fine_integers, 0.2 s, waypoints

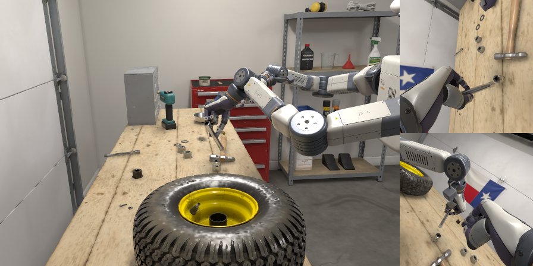R 583 -178 240, 42 39 -82, 60 55 58, 0, tips 21 44 80, 17 48 125, 6 43 74, -10 40 67, -22 38 59. L 681 -44 161, 20 36 -91, -80 59 6, 2, tips 16 -34 124, 16 -58 125, 7 -45 62, -10 -43 55, -22 -42 51. Base. Camera 564 1111 511, 14 -95 -29, -99 -14 -2
58307,-17763,23997,11200,25492,8070,0,2118,4420,8022,1711,4823,12467,607,4325,7420,-985,3991,6652,-2204,3828,5928,68123,-4403,16123,-12278,24788,3426,227,1638,-3439,12390,1575,-5836,12526,657,-4497,6242,-986,-4337,5549,-2181,-4187,5064,0,0,0

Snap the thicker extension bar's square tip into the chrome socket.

58276,-17749,24018,11196,25492,8078,0,2075,4454,7990,1682,4893,12471,605,4324,7410,-975,3980,6694,-2207,3817,5934,68775,-6119,15921,-10145,24544,3772,0,1897,-6155,11218,2134,-3197,11225,653,-4496,6228,-1002,-4279,5568,-2126,-4145,5094,0,2,0
